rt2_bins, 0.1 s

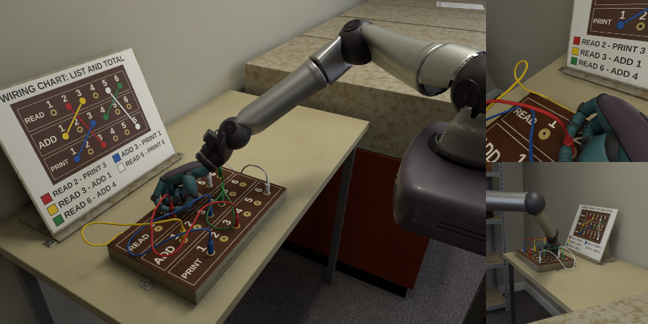R 589 190 49, -22 63 -74, 95 33 0, 0, tips 19 36 105, 20 57 108, 7 45 62, -10 43 56, -22 42 51. Base. Camera 94 694 612, 44 -73 -52, -85 -52 0

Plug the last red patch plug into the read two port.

0 128 128 127 128 128 128 255 128 123 131 127 133 132 128 128 128 128 128 128 128 128 128 128 128 128
